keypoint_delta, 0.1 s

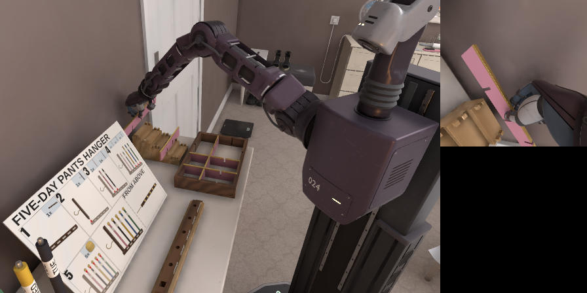R -277 527 1006, 3 93 37, -99 -2 12, 0, tips 14 33 105, 19 47 104, 4 46 102, -8 33 56, -18 33 50. Base. Camera 1467, 3 54 84, 100 -6 0

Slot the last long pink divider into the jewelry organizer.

R504500499496500500505500499t501513496i499494498m500495498r500500500l500500500 B500500500
